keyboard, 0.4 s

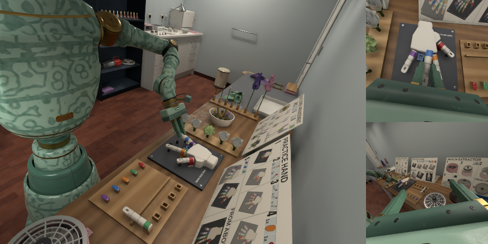R -404 211 183, 97 20 13, 15 -5 -99, 110. L 77 475 665, 47 80 -37, -63 1 -78, 17. Base. Camera 572, 9 53 84, 98 -18 0

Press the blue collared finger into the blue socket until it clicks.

L> d3 f10 w21 e1 x17
